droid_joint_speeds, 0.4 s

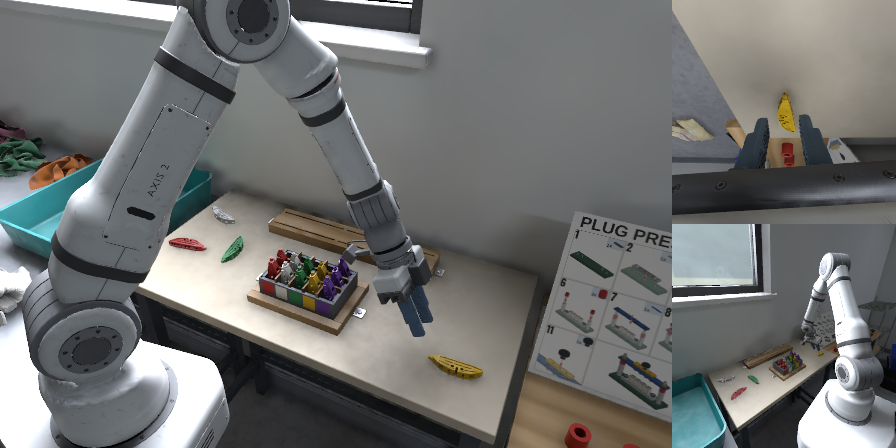R joints 39 31 123 -62 32 116, 362 -376 77, -17 -46 -87, 98 -19 -9, 30. Torso joints 533. Base. Camera -243 -420 688, 78 25 -57, 31 -95 0

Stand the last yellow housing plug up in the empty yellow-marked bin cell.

[0.09, 0.13, 0.05, -0.51, -0.16, 0.63, 0.72, 0.000, 0.000, 0.000, 0.000]
